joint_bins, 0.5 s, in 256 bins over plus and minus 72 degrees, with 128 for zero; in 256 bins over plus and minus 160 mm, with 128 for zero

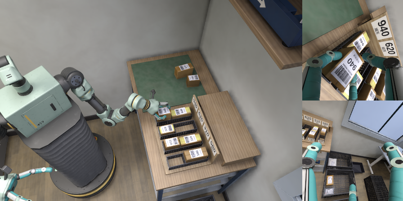R joints 73 56 -27 132 -128 88 -81, 484 -182 483, 73 58 -35, 61 -79 -5, 142, tips 0 -82 147, 71 41 147, -71 41 147. L joints 22 9 32 125 113 127 -35, 428 543 142, 39 62 -68, 35 58 73, 54, tips 0 33 146, 32 -17 147, -32 -17 147. Torso joints 384. Base. Camera 883 -16 1317, -40 39 -83, 70 71 -1

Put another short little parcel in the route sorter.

128 128 128 128 128 128 128 255 128 128 128 128 128 128 128 128 128 122 125 129 124 137 113 140 78 128 135 128 133 125 130 123 124 130 128 128 128 128
